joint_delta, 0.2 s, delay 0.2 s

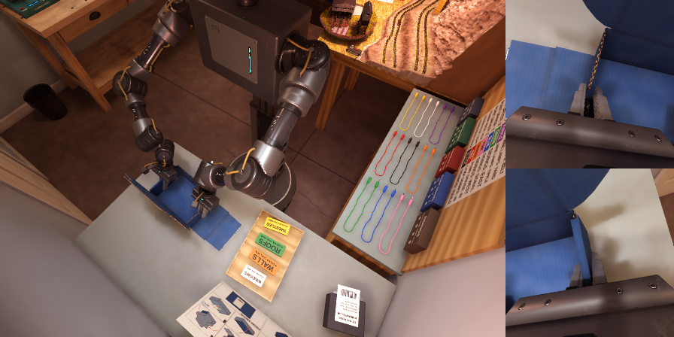R joints 56 18 -92 82 -51 -50 -44, 547 -114 25, 43 1 -90, -1 -100 -1, 10. L joints 71 13 -121 89 -44 -43 -21, 530 115 31, 46 -1 -89, -2 -100 0, 16. Torso joints 927. Base. Camera 662 537 1088, -36 -32 -88, -63 78 -3

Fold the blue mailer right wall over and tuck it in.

R488495462490571465465515 L575557540606422548549493 T498 B500500500
